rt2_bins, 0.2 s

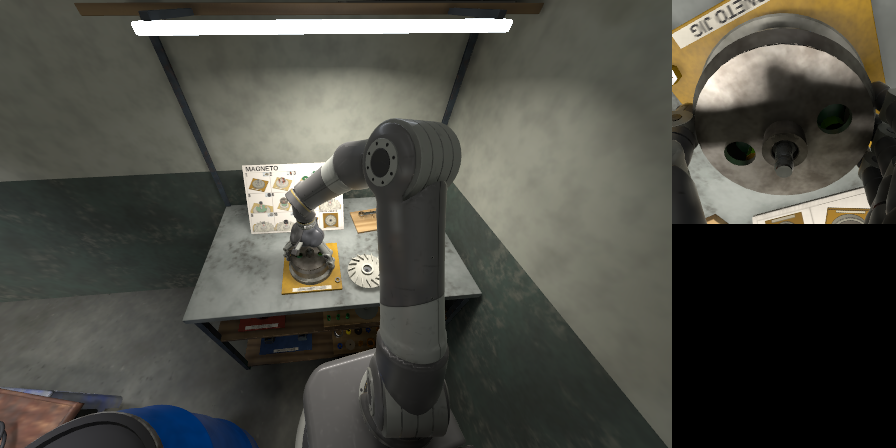R 538 101 69, 0 0 -100, 59 81 0, 145, tips 0 -85 177, 30 78 179, 0 83 179, -30 77 179. Camera 20 136 752, 69 -18 -71, -25 -97 0

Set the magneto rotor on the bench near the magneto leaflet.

0 128 128 142 128 128 128 37 128 128 128 128 128 128 128 128 128 128 128 128
